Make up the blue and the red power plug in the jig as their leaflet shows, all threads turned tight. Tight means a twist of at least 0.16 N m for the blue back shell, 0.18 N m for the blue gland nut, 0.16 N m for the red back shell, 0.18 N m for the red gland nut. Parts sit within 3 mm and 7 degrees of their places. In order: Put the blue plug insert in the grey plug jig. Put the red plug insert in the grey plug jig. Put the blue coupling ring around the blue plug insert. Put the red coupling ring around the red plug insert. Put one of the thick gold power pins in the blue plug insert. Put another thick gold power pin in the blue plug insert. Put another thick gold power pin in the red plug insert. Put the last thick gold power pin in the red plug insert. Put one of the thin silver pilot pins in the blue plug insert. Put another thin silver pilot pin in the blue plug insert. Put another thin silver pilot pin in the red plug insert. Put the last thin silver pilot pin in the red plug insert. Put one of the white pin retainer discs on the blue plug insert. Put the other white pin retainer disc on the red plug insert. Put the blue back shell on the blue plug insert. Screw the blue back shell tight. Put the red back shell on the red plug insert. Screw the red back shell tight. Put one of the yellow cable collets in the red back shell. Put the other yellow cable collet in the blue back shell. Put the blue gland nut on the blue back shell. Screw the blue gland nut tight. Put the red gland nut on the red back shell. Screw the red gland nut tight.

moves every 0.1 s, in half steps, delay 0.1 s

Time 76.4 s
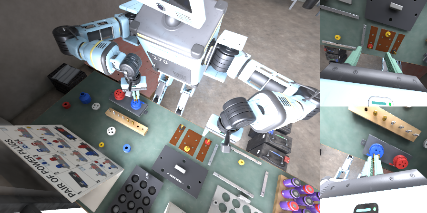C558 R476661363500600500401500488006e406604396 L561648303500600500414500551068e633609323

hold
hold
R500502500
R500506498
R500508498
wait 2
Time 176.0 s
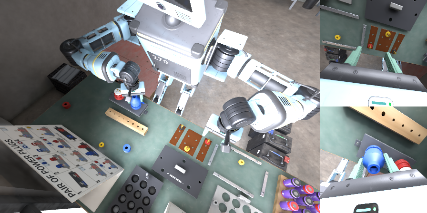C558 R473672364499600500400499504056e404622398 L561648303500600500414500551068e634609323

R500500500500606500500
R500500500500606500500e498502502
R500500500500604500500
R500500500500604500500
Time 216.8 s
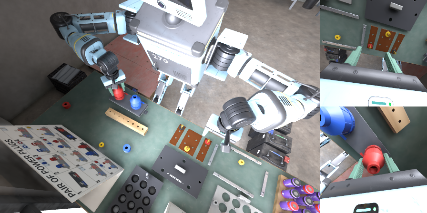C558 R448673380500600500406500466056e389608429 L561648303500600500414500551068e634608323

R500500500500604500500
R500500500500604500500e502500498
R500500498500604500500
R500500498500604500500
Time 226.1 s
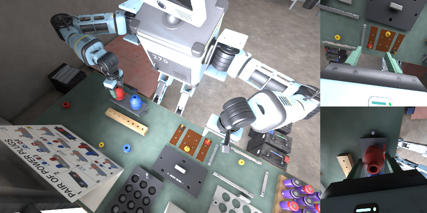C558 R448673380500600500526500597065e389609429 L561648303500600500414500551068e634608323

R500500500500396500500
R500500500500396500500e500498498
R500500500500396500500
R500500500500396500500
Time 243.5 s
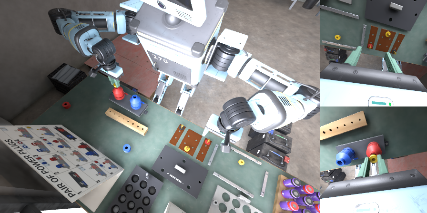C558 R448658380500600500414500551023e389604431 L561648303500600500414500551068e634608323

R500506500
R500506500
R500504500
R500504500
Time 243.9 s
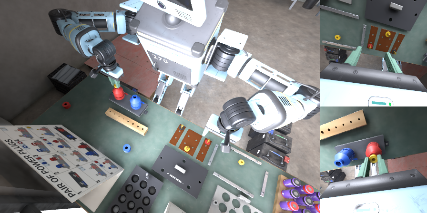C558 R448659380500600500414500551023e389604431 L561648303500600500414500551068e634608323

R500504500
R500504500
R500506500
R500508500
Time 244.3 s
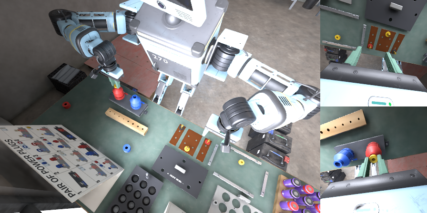C558 R448660380500600500414500551023e389605431 L561648303500600500414500551068e634608323

R500506500
R500504500
R500504500
R500504500
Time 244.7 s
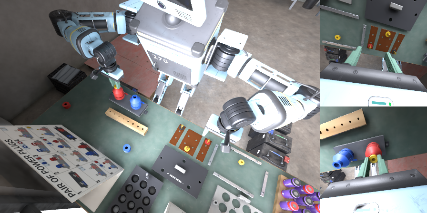C558 R448661380500600500414500551023e389605431 L561648303500600500414500551068e634608323

R500500500
hold
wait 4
R500500500500500500511
hold
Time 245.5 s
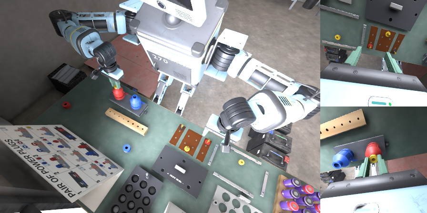C558 R448661380500600500414500551034e389605430 L561648303500600500414500551068e634608323

hold
hold
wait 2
R492478503 L525512491500496500500
R479456507500500500511 L555524481500492500490
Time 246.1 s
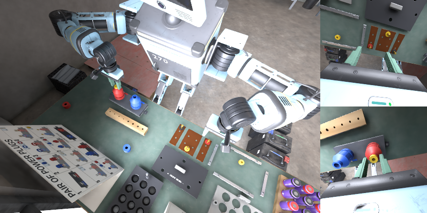C558 R446658380500600500414500551034e389605431 L565650301500600500413500549068e635609325

R447454519 L584536473500486500500
R417464531500500500515 L601546469500482500483
R396476538 L610550467500478500500
R392484540502500500509 L610552465498476500491
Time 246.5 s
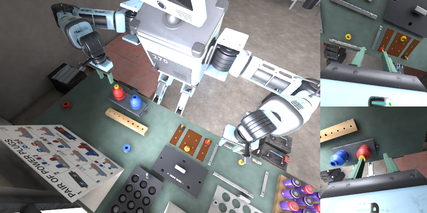C558 R431651386500600500414501551056e387604449 L584659295500600501408500539049e647612338

R394488538 L608558464498478500500
R400488537502498502505 L597564469500480500500
R419492529 L565564479500486500500e515506526
R443494520e507500537 L532560490e505508509
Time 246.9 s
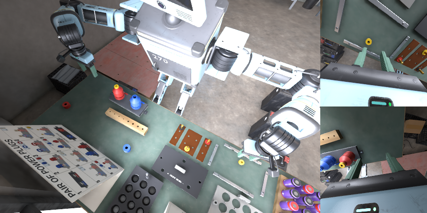C558 R410649394500600500414500551070e388608467 L604672289499600501403499525040e653613348

R470496510 L509544495498498498500
L502526498498498500497
L500514500500500500500
hold
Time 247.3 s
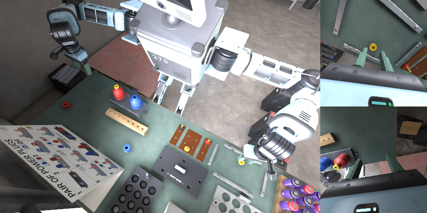C558 R406648395500600501414500551070e389607469 L605679289500600500403500524037e653613348

hold
hold
hold
L500516500
L500530498
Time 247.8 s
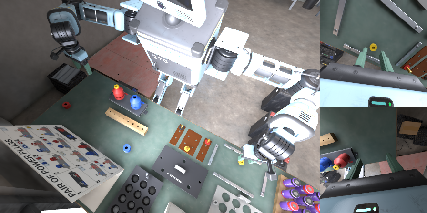C558 R407648395500600501414499551070e389607469 L605680289500600500403500524037e653613348

L500534498
L500526498
L500514500
L500504500
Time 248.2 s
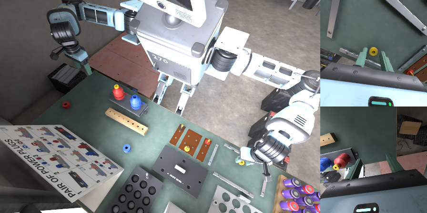C558 R407648395500600501414499551070e389607469 L605686288500600500403500524037e652613347

hold
hold
L500500500500500500464
hold
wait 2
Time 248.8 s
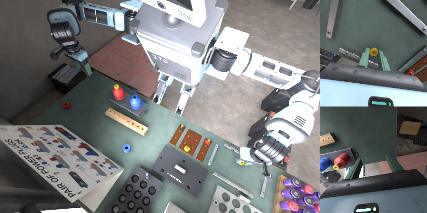C558 R407648395500600501414499551070e389607469 L605686288500600500403500524023e652613347

hold
hold
L498470502
L491438505
L472414516500502500500
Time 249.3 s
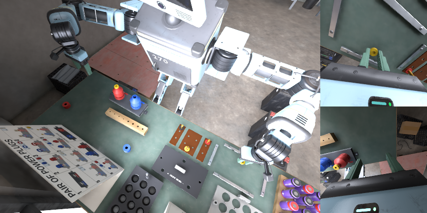C558 R407648395500600501414499551070e389607469 L604679289500600500403500524022e652613348

L447408531500504500500
L421420546500506500500
L404442555502508500500
L393462560502508498500
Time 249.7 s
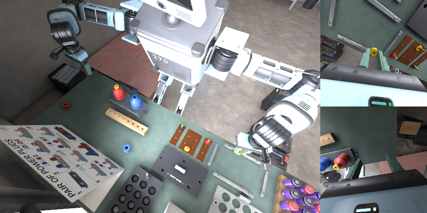C558 R407648395500600501414499551070e389607469 L589662298500600499404500528022e650612344

L388474563502506500500
L386482565502506500500
L388484567502508500500e434488420
L388486567502510500500e419480416
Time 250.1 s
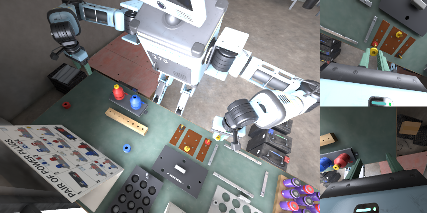C558 R407648395500600501414499551070e389606469 L561657313500600499406501534022e639611328

L388484563502508500500e404478416
L388486565502508500500e388482418
L386484565500508502500e375478426
L388486565500508500500e361476437
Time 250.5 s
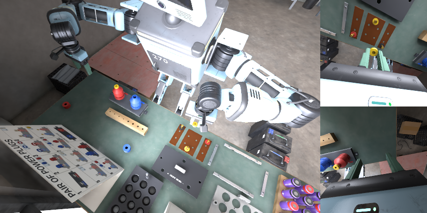C558 R407648395500600501414499551070e389607469 L540654326500600499408501539022e615606311

L388484563502508500500e353476452
L386484563502510502500e353474468
L386486563500508502500
L388484563500508502500
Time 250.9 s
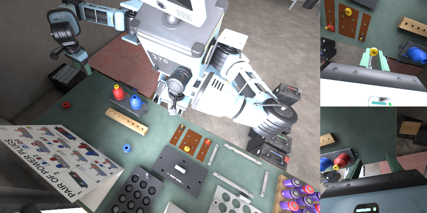C558 R407648395500600501414499551070e389607469 L515651339500600499411501545022e582601303

L388484563502508500500
L386486563502506500500e364478524
L386490563500506502500
L386496563500506502500
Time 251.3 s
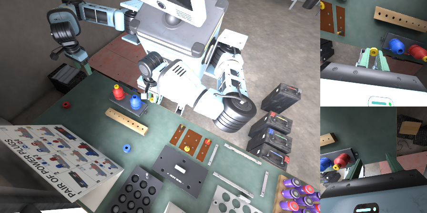C558 R406648395500600501414499551070e389607469 L491648353501600500413501549022e552597308

R500500500 L393508560500506502500
L424532542
L457548522
L483544506
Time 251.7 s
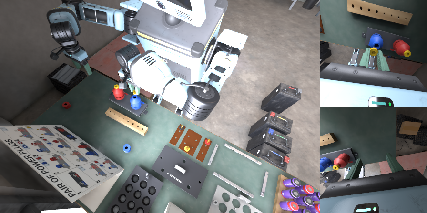C558 R406648395500600501414499551070e389607469 L474653363501600500414501552022e534600316

L496528499
L500514498
hold
hold
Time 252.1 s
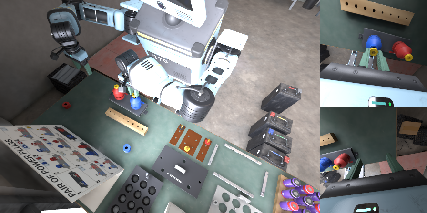C558 R406648395500600501414499551070e389607469 L473657363500600500414500552022e533602315

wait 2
L500502500
L498506502
L498506502
L500504500
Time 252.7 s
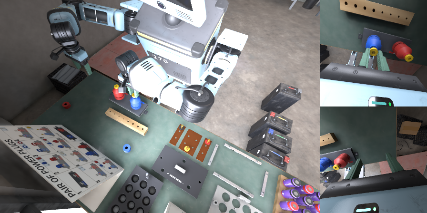C558 R406648395500600501414499551070e389607469 L473658364500600500414500552022e533602316

L500504498
L500504500
L500504500
L500504500
L500500500
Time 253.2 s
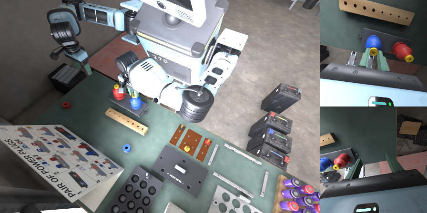C558 R406648395500600501414499551070e389607469 L473659363500600500414500552022e533603316

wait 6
L502498500
L502496500
hold
L502500502
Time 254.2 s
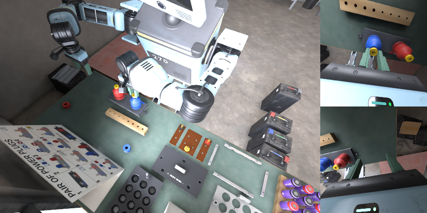C558 R407648395500600501414499551070e389607469 L473658363500600500414500552022e533603315

L502502502
L500504500
L500504500
L500504500
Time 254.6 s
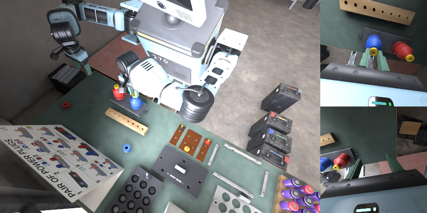C558 R406648395500600501414499551070e389607469 L473659364500600500414500552022e533603315

L500504500
L500504500
L500506500
L500508500
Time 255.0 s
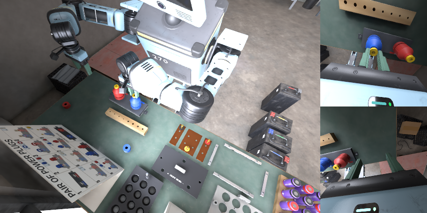C558 R406648395500600501414499551070e389607469 L473660364500600500414500552022e533603315

L500508500
hold
L500502500
L500500500
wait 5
L500500500500500500511
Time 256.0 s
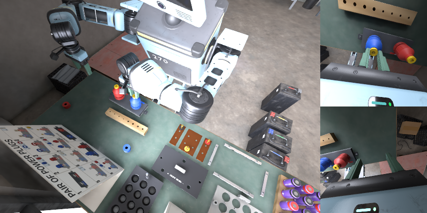C558 R406648395500600501414499551070e389607469 L473661364500600500414500552022e533604315

hold
hold
hold
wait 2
L498476488
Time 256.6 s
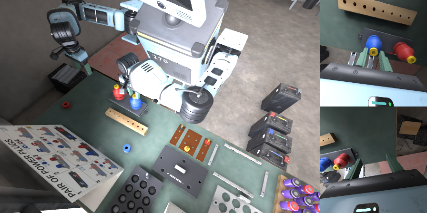C558 R406648395500600501414499551070e389607469 L473661364500600500414500552033e533604315

L496456467500502500504
L492468426
L487492389500500502505
L485510371
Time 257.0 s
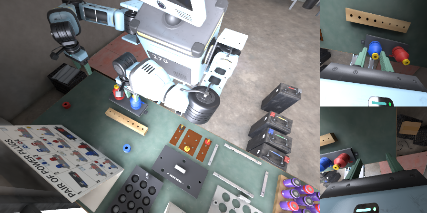C558 R406648395500600501414499551070e389607469 L472655349500600500415500552042e539602312

L486520369500500500504
L485528371
L485534373498500502503
L487544377
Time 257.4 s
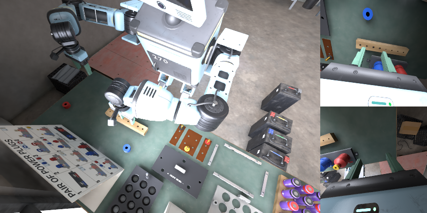C558 R406648395500600501414499551070e389607469 L469660321500600500415500552049e545607309

L487556389
L490564426
L493564465e494526503
L497548490
